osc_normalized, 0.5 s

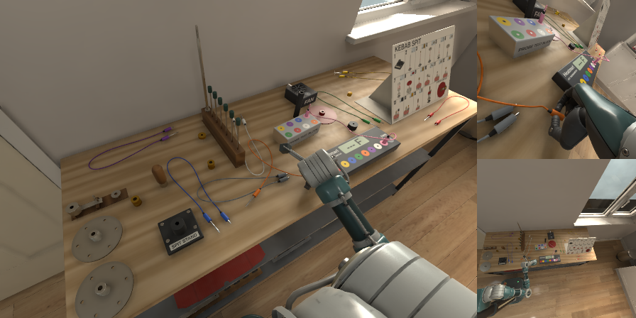R 347 -454 7, 5 1 -100, 26 -97 0, 1, tips 18 34 106, 19 55 108, 6 45 63, -10 43 56, -22 41 51. Base. Camera 118 -44 595, 57 -33 -76, -51 -86 0

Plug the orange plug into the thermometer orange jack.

[-0.011, -0.002, -0.075, 0.000, 0.000, 0.000, 1.00, 0.000, 0.000, 0.000, 0.000, 0.000, 0.000, 0.000, 0.000, 0.000, 0.000, 0.000, 0.000, 0.000, 0.000, 0.000, 0.000, 0.000, 0.000]
